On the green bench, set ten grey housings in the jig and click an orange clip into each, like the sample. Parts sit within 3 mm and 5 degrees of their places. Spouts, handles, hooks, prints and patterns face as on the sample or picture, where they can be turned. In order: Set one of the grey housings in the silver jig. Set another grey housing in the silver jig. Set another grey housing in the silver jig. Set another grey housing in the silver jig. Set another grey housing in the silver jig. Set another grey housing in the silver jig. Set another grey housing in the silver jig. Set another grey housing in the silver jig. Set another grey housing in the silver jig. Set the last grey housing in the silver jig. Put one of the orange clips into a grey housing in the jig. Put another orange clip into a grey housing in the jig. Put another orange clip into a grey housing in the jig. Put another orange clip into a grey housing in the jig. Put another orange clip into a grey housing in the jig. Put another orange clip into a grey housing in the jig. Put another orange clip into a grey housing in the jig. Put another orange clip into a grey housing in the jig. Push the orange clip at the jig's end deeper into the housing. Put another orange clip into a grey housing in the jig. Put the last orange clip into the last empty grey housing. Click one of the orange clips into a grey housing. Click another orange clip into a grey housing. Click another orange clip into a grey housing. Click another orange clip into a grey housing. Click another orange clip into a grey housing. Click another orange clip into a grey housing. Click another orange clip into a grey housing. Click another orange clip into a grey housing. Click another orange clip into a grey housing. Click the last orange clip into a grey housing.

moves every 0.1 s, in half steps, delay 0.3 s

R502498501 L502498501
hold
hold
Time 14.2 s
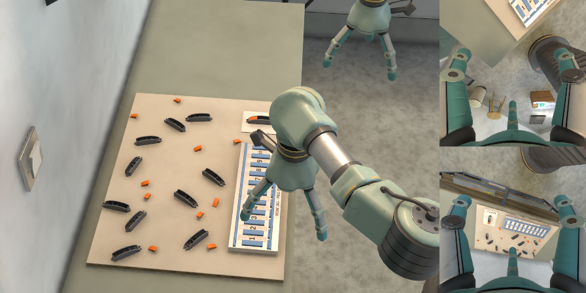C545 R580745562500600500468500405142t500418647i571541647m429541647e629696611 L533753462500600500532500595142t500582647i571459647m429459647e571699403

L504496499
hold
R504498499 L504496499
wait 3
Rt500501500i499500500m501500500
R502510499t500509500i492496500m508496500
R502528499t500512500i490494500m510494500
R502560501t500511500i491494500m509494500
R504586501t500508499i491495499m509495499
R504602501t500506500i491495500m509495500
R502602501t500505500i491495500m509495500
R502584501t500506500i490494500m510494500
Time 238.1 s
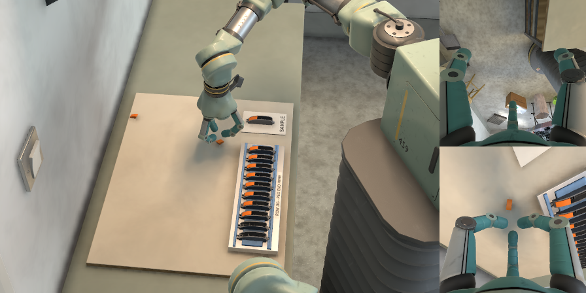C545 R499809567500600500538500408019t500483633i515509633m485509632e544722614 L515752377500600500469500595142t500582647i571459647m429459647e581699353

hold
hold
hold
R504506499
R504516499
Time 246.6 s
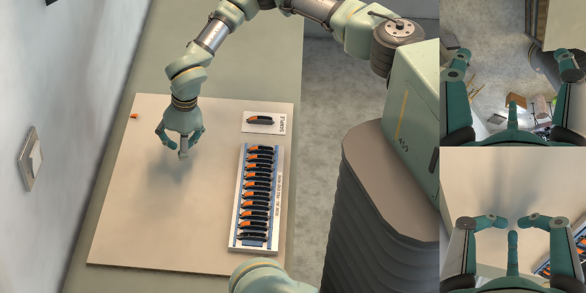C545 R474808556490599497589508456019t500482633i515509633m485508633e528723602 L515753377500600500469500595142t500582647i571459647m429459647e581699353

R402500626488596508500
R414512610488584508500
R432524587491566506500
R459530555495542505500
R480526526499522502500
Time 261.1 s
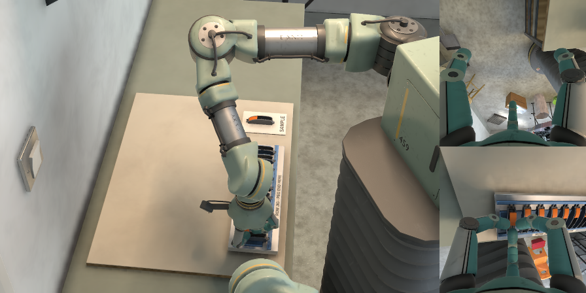C545 R517811493503598520554481582010t500486633i512507633m490505632e499715538 L515753377500600500469500595142t500582647i571459647m429459647e581699353

R501506504484500500500
R502504508474500503500e504510561
R503502510470500504500e507510571
R503502510472500503500
R504500505482500501500
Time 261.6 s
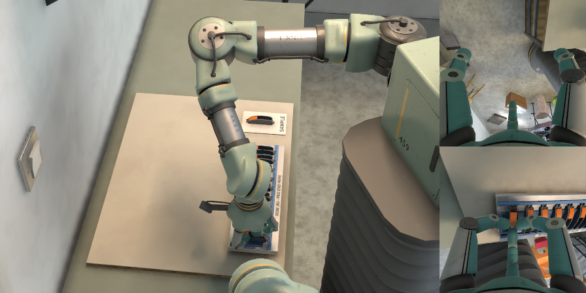C545 R517812492504599517556484581010t500486633i512508633m490505632e499717540 L515753377500600500469500595142t500582647i571459647m429459647e581699353

R503500503
hold
hold
hold
R502492501
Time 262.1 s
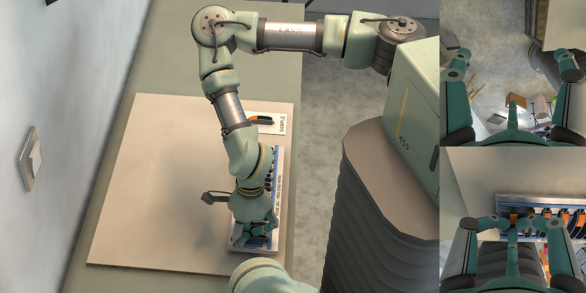C545 R517813493502600500556499583010t500486633i511508633m490505632e500719552 L515752377500600500469500595142t500582647i571459647m429459647e581699353

R502486501502500501500
R501484502513496501500
R502486499527494499500
R501492498532492497500
R501494498531492498500
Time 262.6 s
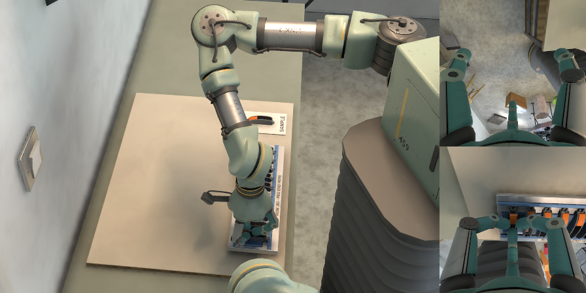C545 R517812493502600500556499583010t500486633i511508633m490505632e500718552 L515753377500600500469500595142t500582647i571459647m429459647e581699353

R502496499520494499500
hold
hold
hold
hold
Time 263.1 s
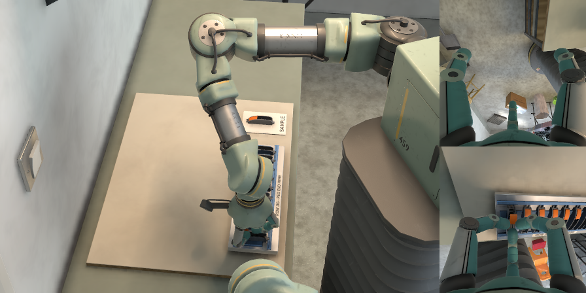C545 R517811493502598519552482584010t500486633i511508633m490505632e499714538 L515753377500600500469500595142t500582647i571459647m429459647e581699353

R501498502
hold
R501500502
hold
R501500504
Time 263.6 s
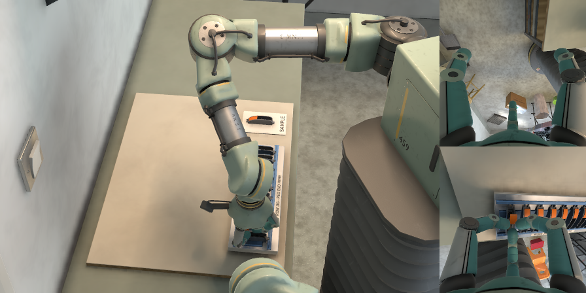C545 R517811493503598520552481584010t500486633i511508633m490505632e499714537 L515753377500600500469500595142t500582647i571459647m429459647e581699353

hold
hold
R501498502
hold
R501496502
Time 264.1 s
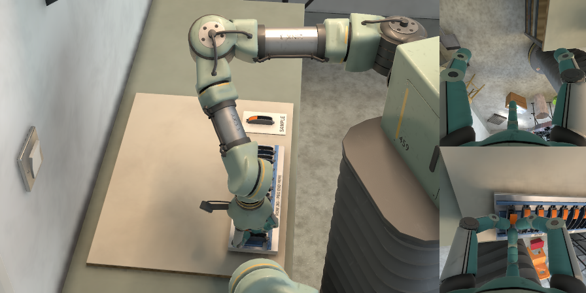C545 R517811493503598520552481584010t500486633i511508633m490505632e499714538 L515753377500600500469500595142t500582647i571459647m429459647e581699353

R501492502
R489490497496500501500
R468486490492500500500
R437488480484500502500
R407492469476500502500
R397508466472500503500
R405530470474500503500
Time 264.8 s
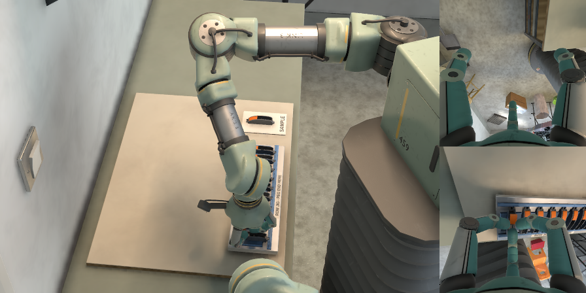C545 R515810493502598519552483584010t500486633i511508633m490505632e499713539 L515753377500600500469500595142t500582647i571459647m429459647e581699353

R432544477482500503500
R461544488490500503500
R486530494
R498514499
hold
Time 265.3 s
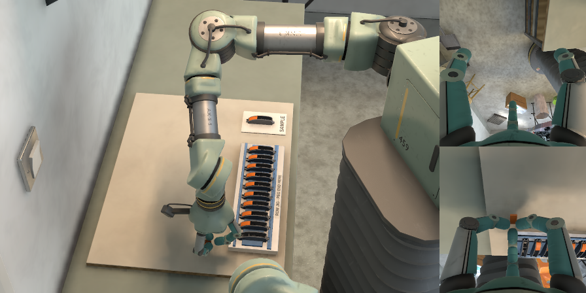C545 R495813486501600502552498585010t500486633i511508633m490505632e499718545 L515753377500600500469500595142t500582647i571459647m429459647e581699353

R503500503498500501500
hold
hold
hold
R496500501511500480500
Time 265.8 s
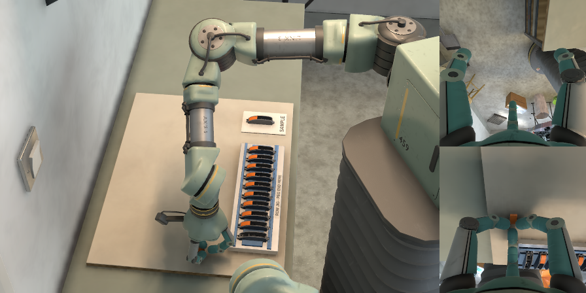C545 R493817484500600500552500586010t500486633i511508633m490505632e499721544 L515753377500600500469500595142t500582647i571459647m429459647e581699353

R492502500522500459500
R489502497529500440500
R494502493524500444500
R498500494515500463500
hold
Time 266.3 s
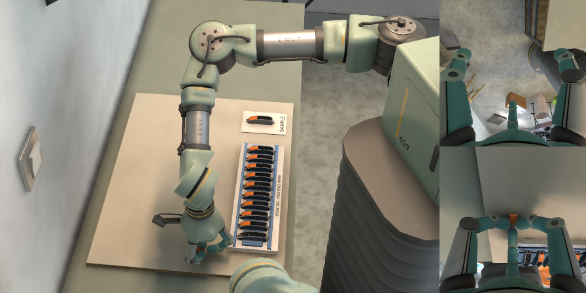C545 R492818485510599505551490585010t500486633i511508633m490505632e499722541 L515752377500600500469500595142t500582647i571459647m429459647e581699353

hold
R504498505
hold
hold
hold
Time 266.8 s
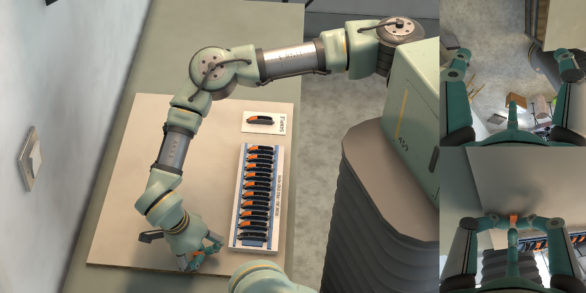C545 R492818484535592516546468583010t500486633i511508633m490505632e500726528 L515753377500600500469500595142t500582647i571459647m429459647e581699353

Rt500501500i499498499
Rt500501500i500499500
Rt500499500i501501500m499501500
Rt500497500i503502500m497502500
Rt500495500i504502500m496502500
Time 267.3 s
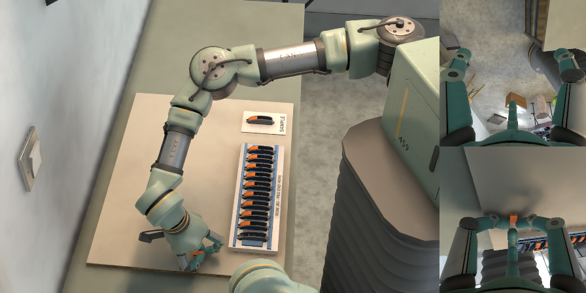C545 R492819484535592516546468583010t500486633i511508633m490505632e500726528 L515753377500600500469500595142t500582647i571459647m429459647e581699353

Rt500497500m496502501
Ri502500500m497502501
Ri501500499
hold
hold
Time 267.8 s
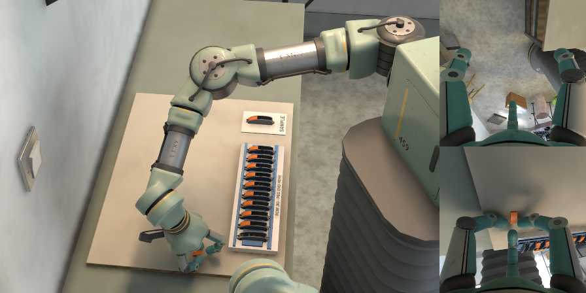C545 R492819484535592516546468583017t500482633i515509634m487507632e500726528 L515753377500600500469500595142t500582647i571459647m429459647e581699353

R502494501
R502488501
R503480503497500505500
R504472505494498514500
R502472506486498526500
R502478508482498540500
R502488508479498543500
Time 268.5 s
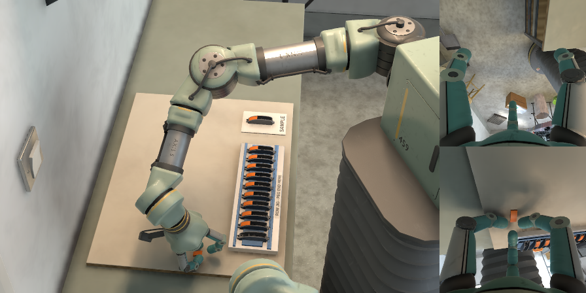C545 R492817484534593516546469583019t500482633i516509633m485509632e499725529 L515753377500600500469500595142t500582647i571459647m429459647e581699353

R504494505478498541500
R503496503484498531500
R502496501489500520500
R502498501
hold
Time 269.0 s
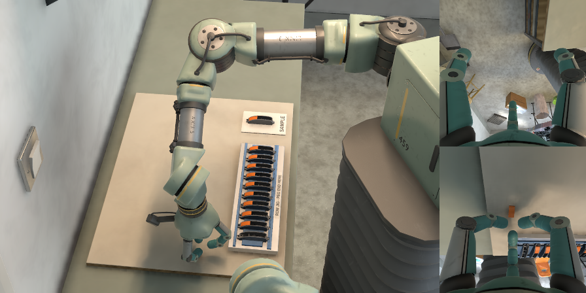C545 R491814485509600505550492586019t500482633i516509633m485509632e499718541 L515753377500600500469500595142t500582647i571459647m429459647e581699353

hold
hold
hold
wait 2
R503496503
hold
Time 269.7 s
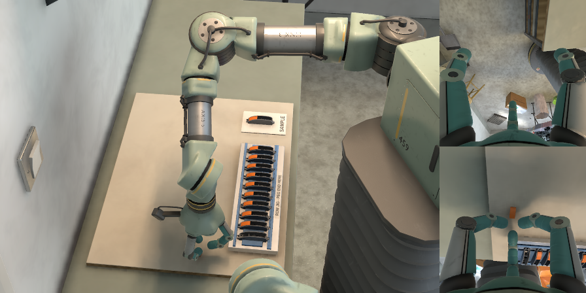C545 R491814485500600500550500586019t500482633i516509633m485509632e499718545 L515753377500600500469500595142t500582647i571459647m429459647e581699353

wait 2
R502508501500506500500
R502520499500514500500
R502526499500514500500
R502524499500510500500
R502516499
R502510501
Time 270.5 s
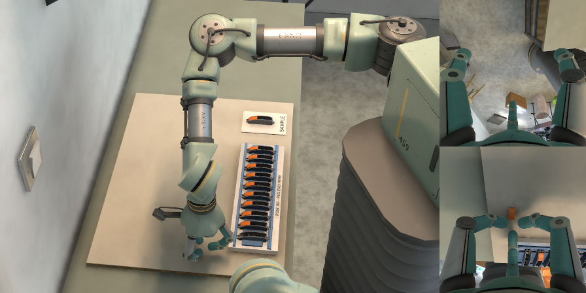C545 R491816485500600500554500584019t500482633i516509633m485509632e499719545 L515753377500600500469500595142t500582647i571459647m429459647e581699353

hold
hold
hold
R502498501t500505500i496498500m503498500
R502498501501502502500t500506500i496497500m504498500
Ri496497500m504497500
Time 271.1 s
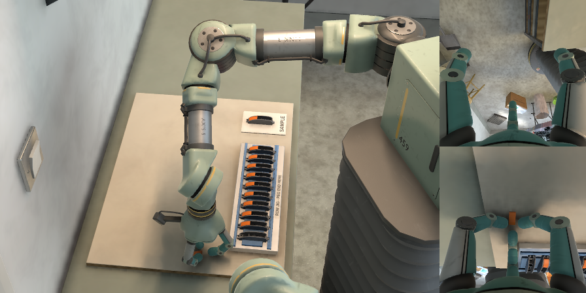C545 R491819485500600500557500582019t500482633i516509633m485509632e499722544 L515753377500600500469500595142t500582647i571459647m429459647e581699353

R502498501t500501500m502499500
Rt500501498i498499498m501499499
R502496501
R502482501t500502498i497498498m502499499
R507466504t500502499
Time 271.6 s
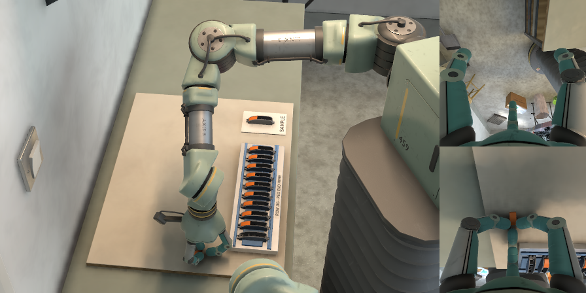C545 R491819485499600500557500582011t500487633i513508633m489506633e499722544 L515753377500600500469500595142t500582647i571459647m429459647e581699353

R525446510506498498500e498456501
R555438518512496497500e498446494 Le491500505
R588450528520492497500
R612472538526492495500
R612494538526492495500
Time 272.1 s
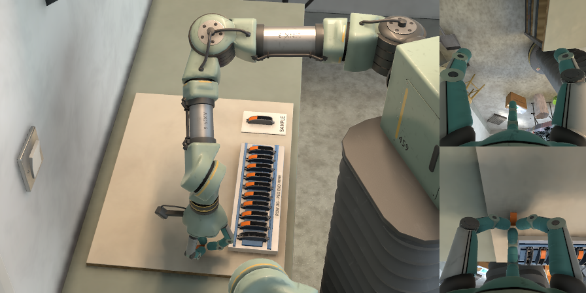C545 R494814485500600502557499582009t500487633i512508633m491505631e499719544 L515753377500600500469500595142t500582647i571459647m429459647e581699353

R594506533522494496500
R560510521515496496500
R532510512
hold
R505500503500500500500
